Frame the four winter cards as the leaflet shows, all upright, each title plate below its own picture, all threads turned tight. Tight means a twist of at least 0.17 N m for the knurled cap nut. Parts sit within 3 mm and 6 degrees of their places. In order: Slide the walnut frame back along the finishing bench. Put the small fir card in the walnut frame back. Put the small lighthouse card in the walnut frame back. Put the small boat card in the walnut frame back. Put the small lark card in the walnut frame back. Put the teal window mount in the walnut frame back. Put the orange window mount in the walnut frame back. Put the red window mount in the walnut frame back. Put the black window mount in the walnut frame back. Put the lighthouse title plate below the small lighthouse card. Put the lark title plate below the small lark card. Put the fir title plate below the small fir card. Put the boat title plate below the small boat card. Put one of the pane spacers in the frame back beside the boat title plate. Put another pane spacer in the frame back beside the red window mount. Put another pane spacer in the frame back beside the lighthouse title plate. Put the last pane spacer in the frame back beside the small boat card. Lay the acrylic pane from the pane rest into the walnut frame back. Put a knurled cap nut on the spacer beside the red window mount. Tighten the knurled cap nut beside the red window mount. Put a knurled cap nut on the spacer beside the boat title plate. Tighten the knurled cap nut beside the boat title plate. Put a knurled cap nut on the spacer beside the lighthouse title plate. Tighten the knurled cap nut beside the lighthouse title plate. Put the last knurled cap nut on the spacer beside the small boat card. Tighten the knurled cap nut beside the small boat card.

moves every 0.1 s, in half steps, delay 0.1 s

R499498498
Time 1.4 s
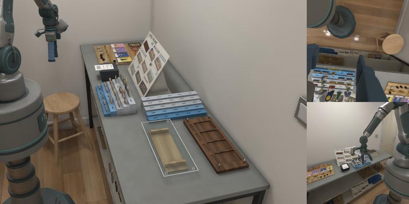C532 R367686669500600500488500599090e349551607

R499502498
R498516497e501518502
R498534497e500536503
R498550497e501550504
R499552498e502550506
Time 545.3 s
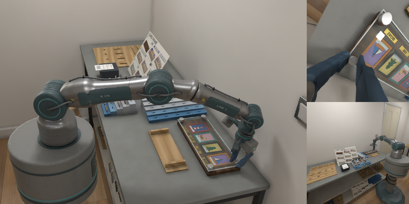C532 R592734516493599513450485585024e506643512

R506502505501572502500
hold
R498502501499506498500
R497502502
hold
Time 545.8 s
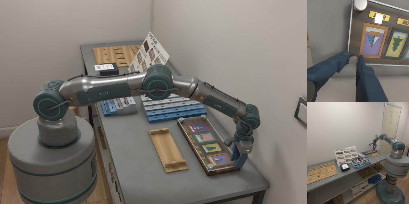C532 R593734516498599515488485598024e505637511

R497502502500500500500
R497502502500500500510
R497502502500500500506
hold
hold
hold
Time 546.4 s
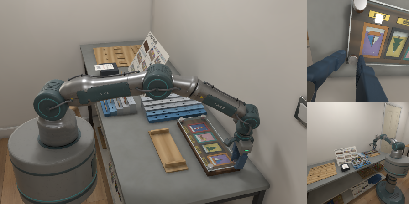C532 R593734516498599515489485598030e505637511

hold
R494500502500476500500
R488496501500434500500
R483494501500400500500
R482494496501388502500
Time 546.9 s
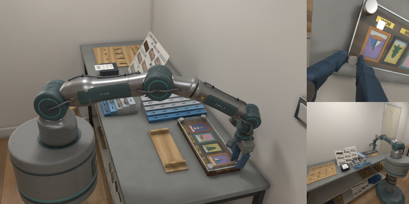C532 R592734516495599513462486591030e505638511

R484494492501386502500
R486496488501388502500
R489496486500388500500
R492496486500388500500
R495500486500386500500
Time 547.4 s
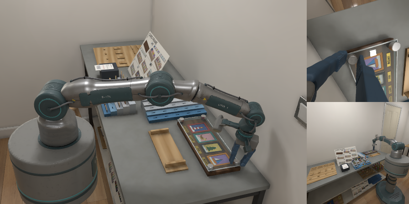C532 R590734513486599503403485518030e507645513

R500504487500388500500
R503502490499412498470
R502500496499454498500
hold
hold
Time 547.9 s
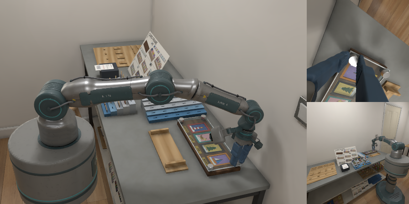C532 R590734511487599493414485451023e507645516

R494500502500524500500
R493502508500566500500
R491502512500600500500
R494502515500614500500
R498502517500616500500
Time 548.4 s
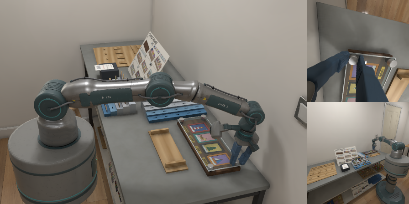C532 R590734513485599499401485495025e507647515

R501502517500616500500
R502502516502614499500
R505502514500616500500
R508502511499616498500
R510502510500616500500
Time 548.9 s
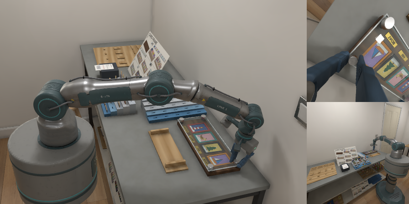C532 R591734516491599512442485580025e506643512

R508502507500590500500
R502502503498548501500
R498502501497516500500
R497502502
hold
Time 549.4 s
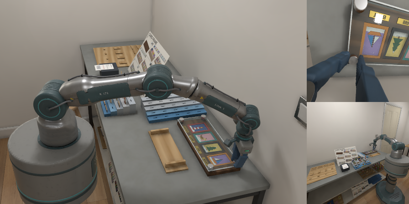C532 R593734516499599516488484598023e505637511

R497502502498500501510
R497502502498500501506
hold
hold
R494500502500492500500
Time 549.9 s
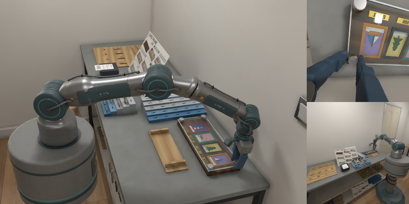C532 R593734516498599515489485598029e505637511

R490498503500454500500
R486494501500414500500
R483494498500390500500
R482494493500386500500
R484496489500386500500
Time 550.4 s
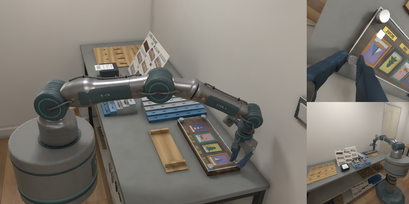C532 R591734516491599511437485576029e506641512

R486496488500388500500
R490496487500388500500
R495496486500388500500
R498500487500388500500
R502504489500394500471
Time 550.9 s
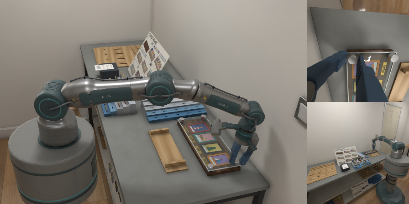C532 R590734513486599499402486489029e507645514

R502502493498430501500
hold
R497500500
R496500501499508498500
R494500505499542498500
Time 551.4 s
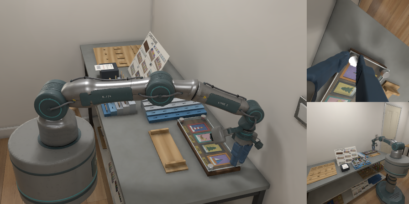C532 R590734511486599493414485451024e507647516

R492502509500580500500
R492502513500602500500
R495502514502606499500
R498502514500608497500
R500502513500606500500
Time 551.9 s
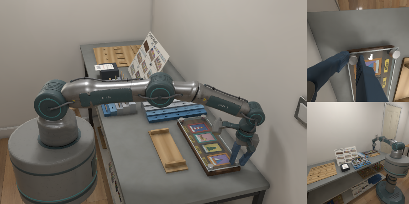C532 R590734514486599504405486528025e507646513

R501502512501590502500
R501502512501574502500
R502502509500564500500
R503502508499564498500
R503502508497564500500
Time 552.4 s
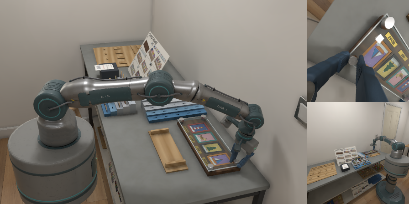C532 R591734516491599512442485580024e506642511

R505502506498564501500
R504502505500564500500
R504502505500560500500
R502502503500538500500
R500502503500516500500
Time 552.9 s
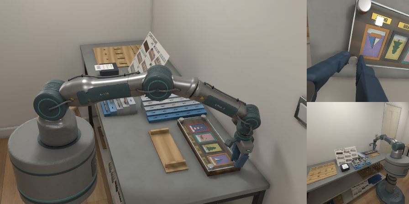C532 R593734516498599515486485598024e505638511

hold
hold
R497502502498500501510
R497502502497500500506
hold
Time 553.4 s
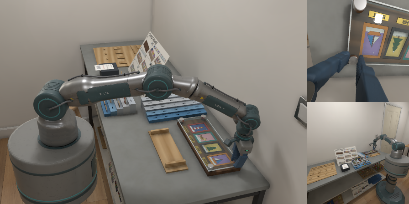C532 R593734516498599515489485598024e505637511

R497502502500498500500
R497498502
R497486502
R495468504500498500520
R492440503
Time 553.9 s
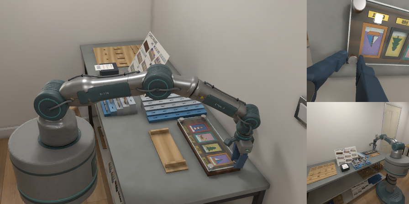C532 R593733517498599515489485598030e505637511

R487420502
R478406501
R467400500
R463400501
R463408501
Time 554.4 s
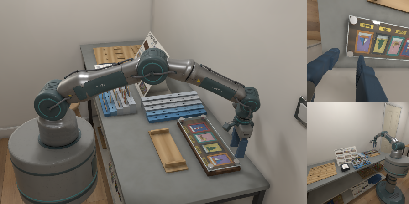C532 R588713517499599515488485598050e499622511

R471430502
R478452501
R487470502
R491480502
hold
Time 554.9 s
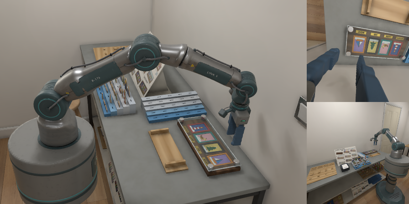C532 R583699517498599515488485598050e493609512

R496494501
hold
hold
hold
hold
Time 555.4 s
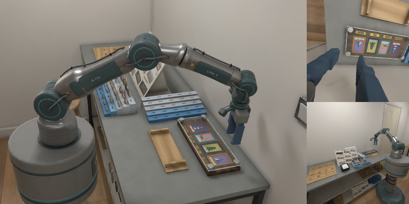C532 R583698517498599515488485598050e492608512

hold
hold
hold
hold
hold
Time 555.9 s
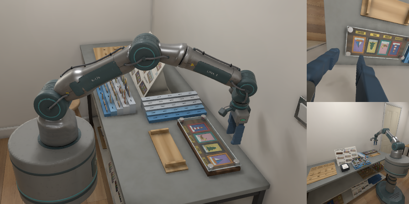C532 R583698517498599515488485598050e492608512

done
